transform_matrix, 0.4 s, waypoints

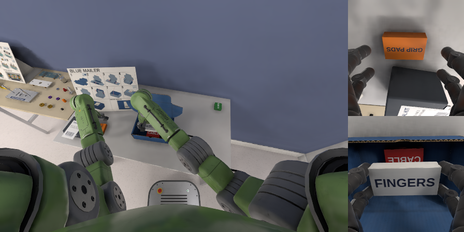R 450 138 109, 0 0 -100, 14 99 0, 90, tips 18 -55 147, 18 51 147, -18 51 147, -18 -54 147. L 483 488 54, 2 20 -98, -100 7 0, 97, tips 19 56 147, 18 -57 147, -18 -56 147, -18 56 147. Base. Head 0 58. Camera 103 3 789, 53 0 -85, 0 -100 0
right matrix: -0.991 0.136 -0.001 0.450 0.136 0.991 -0.002 0.138 0.001 -0.002 -1.000 0.109; gripper: 0.090; thumb: 0.018 -0.055 0.147; index: 0.018 0.051 0.147; middle: -0.018 0.051 0.147; ring: -0.018 -0.054 0.147
left matrix: -0.073 -0.997 0.016 0.483 -0.976 0.075 0.204 0.488 -0.205 -0.001 -0.979 0.054; gripper: 0.097; thumb: 0.019 0.056 0.147; index: 0.018 -0.057 0.147; middle: -0.018 -0.056 0.147; ring: -0.018 0.056 0.147
base: 0.000 0.000 0.000
head: 0.000 1.012

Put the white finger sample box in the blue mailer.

right matrix: -0.989 0.145 -0.002 0.449 0.145 0.989 -0.002 0.135 0.002 -0.003 -1.000 0.073; gripper: 0.075; thumb: 0.018 -0.044 0.148; index: 0.018 0.031 0.146; middle: -0.018 0.030 0.146; ring: -0.018 -0.030 0.146
left matrix: -0.073 -0.997 0.016 0.482 -0.976 0.075 0.205 0.487 -0.206 -0.001 -0.979 0.054; middle: -0.018 -0.057 0.147; ring: -0.018 0.057 0.147
head: -0.002 1.011
